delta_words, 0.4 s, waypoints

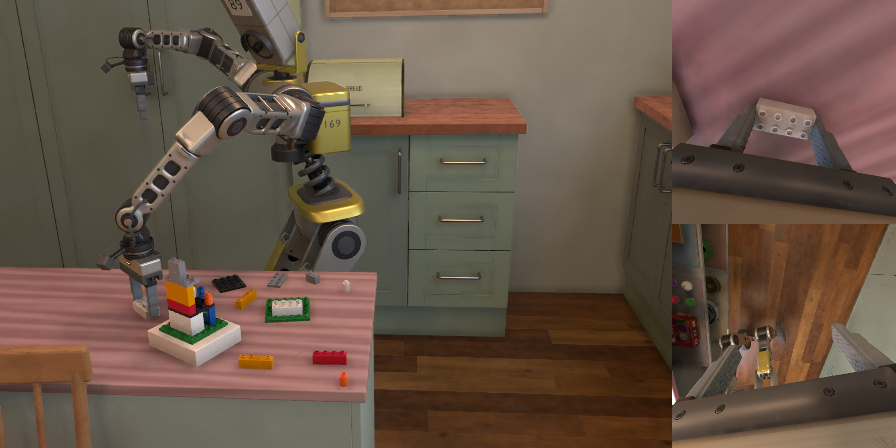R -578 421 2053, 0 100 0, -31 0 95, 110. L -433 707 1379, 1 100 0, -65 0 76, 62. Base. Camera 725, -1 36 93, 100 3 0

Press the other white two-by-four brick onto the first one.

L right 3 up 18 ccw 1 close 10 B500500500
